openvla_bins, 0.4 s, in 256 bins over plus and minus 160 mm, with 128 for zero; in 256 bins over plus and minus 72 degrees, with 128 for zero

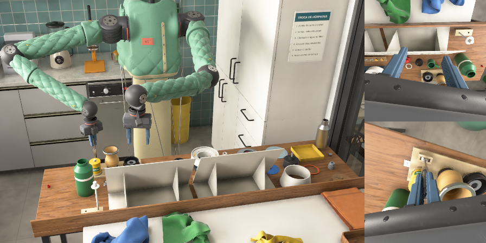R -484 118 2105, -1 88 48, 76 -31 58, 7. L -182 81 1618, -1 88 48, -100 -3 3, 64. Base. Camera 2081, 1 -88 -48

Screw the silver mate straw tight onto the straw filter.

128 128 128 127 173 153 0 128 128 128 128 128 128 149 128 128 128
